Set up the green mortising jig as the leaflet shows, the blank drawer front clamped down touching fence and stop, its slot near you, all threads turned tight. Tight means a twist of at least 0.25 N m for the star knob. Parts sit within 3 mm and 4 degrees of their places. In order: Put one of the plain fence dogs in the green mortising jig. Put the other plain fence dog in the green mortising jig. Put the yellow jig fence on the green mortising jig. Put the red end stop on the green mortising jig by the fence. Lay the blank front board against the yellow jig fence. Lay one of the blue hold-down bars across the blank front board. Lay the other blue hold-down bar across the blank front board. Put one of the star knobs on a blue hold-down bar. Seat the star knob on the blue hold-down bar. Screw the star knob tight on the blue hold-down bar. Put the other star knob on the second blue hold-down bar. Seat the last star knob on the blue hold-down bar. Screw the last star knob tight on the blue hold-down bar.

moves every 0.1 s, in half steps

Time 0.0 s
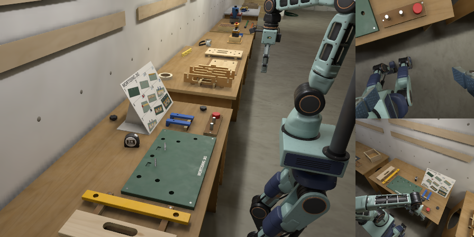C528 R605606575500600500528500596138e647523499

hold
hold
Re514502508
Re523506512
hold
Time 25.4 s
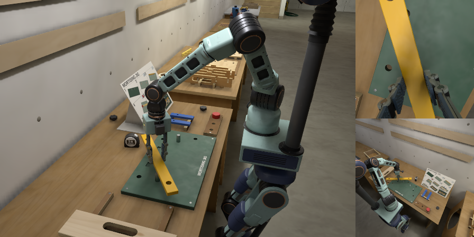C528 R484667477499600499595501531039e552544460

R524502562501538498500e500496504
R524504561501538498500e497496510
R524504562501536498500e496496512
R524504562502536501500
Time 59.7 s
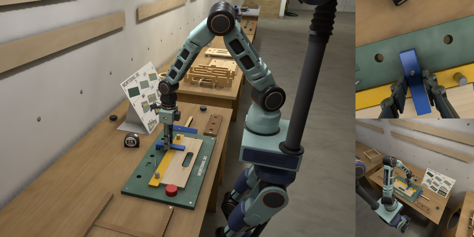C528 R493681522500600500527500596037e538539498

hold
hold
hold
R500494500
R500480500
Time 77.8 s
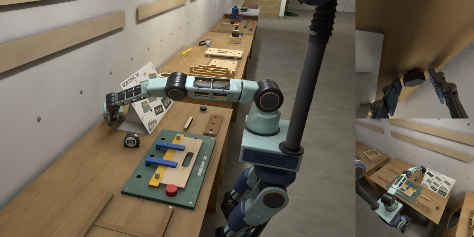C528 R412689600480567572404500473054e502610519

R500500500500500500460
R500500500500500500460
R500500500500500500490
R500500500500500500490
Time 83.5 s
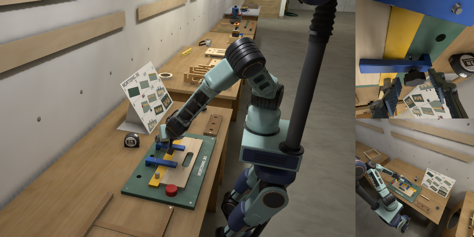C528 R490676521481568571404501473058e549558446

hold
R500500500496498500500
R500498500488498498500
R501498503479500493500
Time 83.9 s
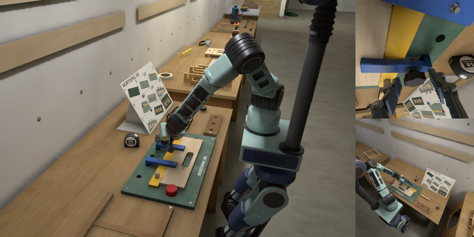C528 R490675521481570568404500472058e549556448

R501498503469502490500
R500498504464502490500
R498498504464500490500
R498498504464500490500
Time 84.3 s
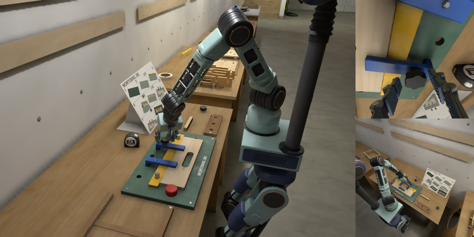C528 R490675521488588547404501473058e545542471

R499498502464500490500
R500498504464500490500
R500498504464500490500
R498498504463500489500
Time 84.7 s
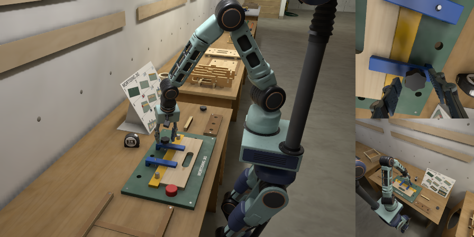C528 R489674522495597522404501473058e544536495

R500498504463500489500
R498498504468500492500
R499500502476500494500
R500502500484500496500
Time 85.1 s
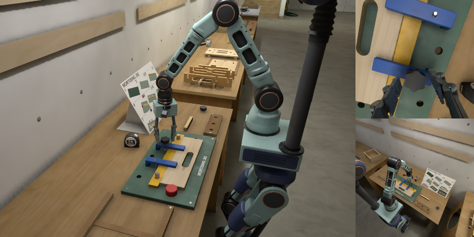C528 R489674523500600503404501472058e543536512

hold
hold
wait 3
R502500501
hold
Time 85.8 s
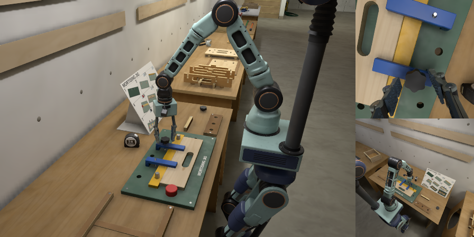C528 R489674523501600500404501472058e543536514

R502500501
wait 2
R499500502
R497498501501500503460
R497498501501500503460
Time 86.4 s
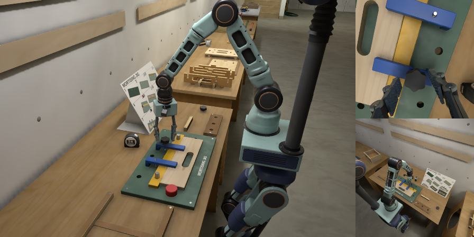C528 R489674523500600500404500472058e543536514

R500500500500500500460
R499500502500500500460
R500500500500500500460
hold
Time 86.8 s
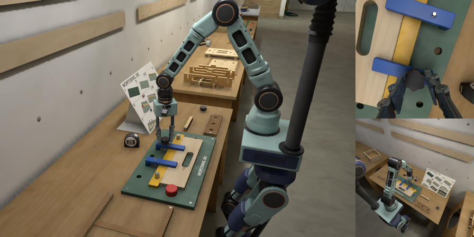C528 R489674523500600500404500472040e543536514

hold
R500502500
R500504500500504500500
R500504500500528500500
R500504500500554500500e493502478
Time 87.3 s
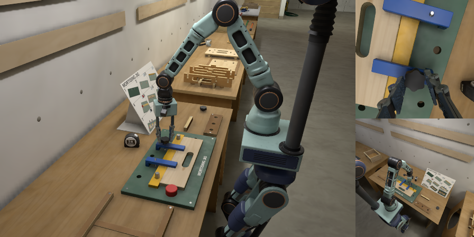C528 R489674523500600500402500481040e543536513

R500504500500580500500
R500504500500598500500
R500504500500604500500
R500504500500604500500
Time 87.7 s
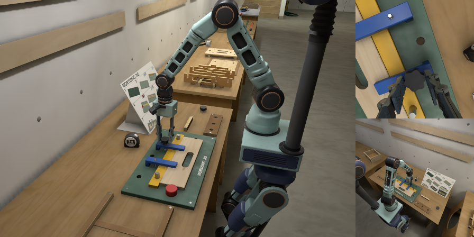C528 R489674523500600500407500537040e542536507

R500504500500606500500
R500504500500604500500
R500502500500606500500e491508461
R500502500500604500500
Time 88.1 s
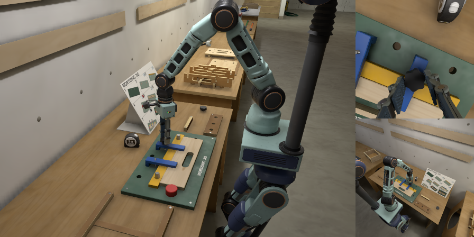C528 R489674523500600500470500595040e541537500

R500502500500604500500
R500502500500604500500
R500502500500606500500
R500502500500604500500
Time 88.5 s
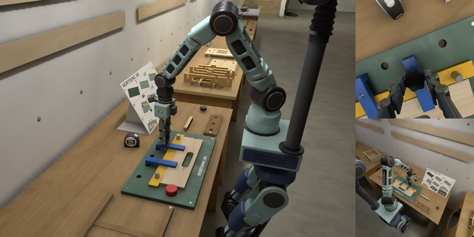C528 R489674523500600500547500588040e539539493

R500502500500604500500e490516459
R500502500500604500500
R500502500500606500500
R500502500500604500500
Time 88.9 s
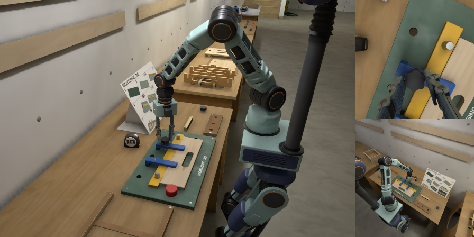C528 R489674523500600500596500528040e537542485

R500502500500602500500e490520459
R500502500500604500500
R500502500500606500500
R500500500502602501500
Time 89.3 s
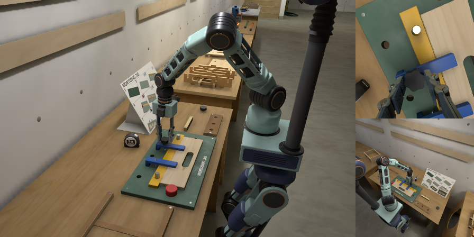C528 R489674523500600500592500461040e535547477

R500500500502602501500e491530457
R500500500500602500500
R498500499500606500500
R498500499502606501500
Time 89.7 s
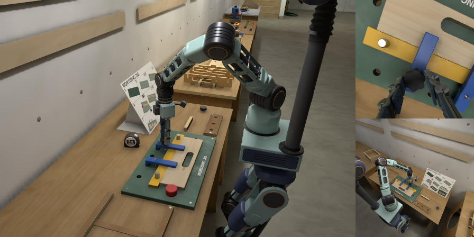C528 R489674523500600500538500408040e533553468

R498500499502604501500e491536461
R498500499500604500500
R498500499500602500500
R498500499500600500500e494534469
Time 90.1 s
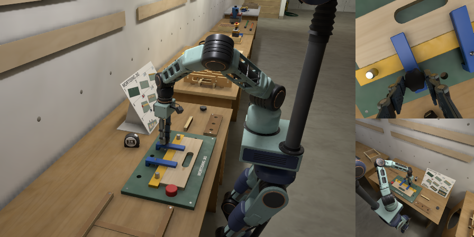C528 R489674523500600500452500412040e532560461

R498500499502580501500
R498500499502556501500
R497500501500530500500
hold
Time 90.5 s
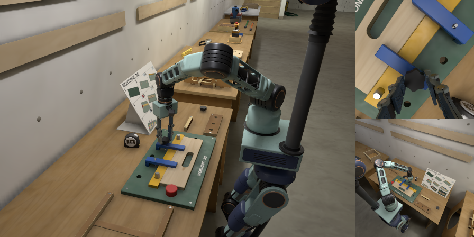C528 R489674523500600500419500442040e531565457

hold
R498500499500498500514
hold
hold
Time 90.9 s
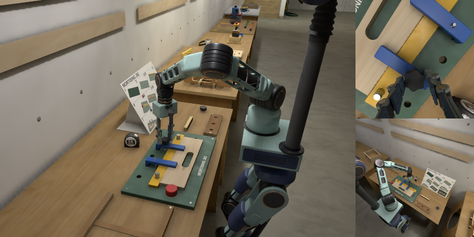C528 R489674523500600500418500442047e531565457

R502500501
R502500501500494500500
R502500501500472500500
R502500501500446500500e503486511
